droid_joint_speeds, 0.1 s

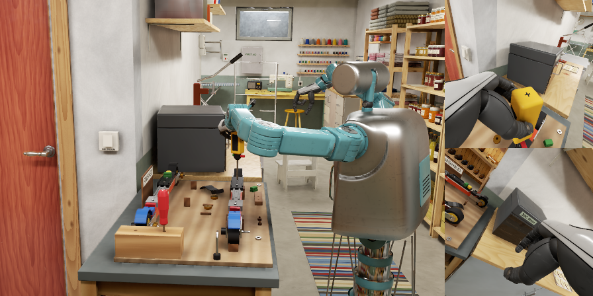R joints 122 75 -77 118 90 -78 31, 460 -308 1217, 17 5 -98, 95 26 18, 21, tips 15 22 125, 15 72 126, 6 44 74. L joints 115 65 -96 113 99 -37 64, 520 157 1158, -2 -75 -66, -100 3 -1, 37, tips 12 -18 124, 24 -71 125, 6 -70 126. Torso joints 299. Base. Camera -410 1676 1495, 54 -82 -21, -84 -55 1

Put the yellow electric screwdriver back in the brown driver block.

[0.00, 0.01, 0.00, 0.00, 0.00, 0.00, -0.01, 0.78, 0.000, 0.000, 0.000, 0.000, 0.000, 0.000, 0.000, 0.000, 0.000, 0.15, 0.04, -0.10, 0.29, -0.74, -0.13, 0.95, 0.77, 0.000, 0.000, 0.000, 0.000, 0.000, 0.000, 0.000, 0.000, 0.000, 0.000, 0.000, 0.000, 0.00]
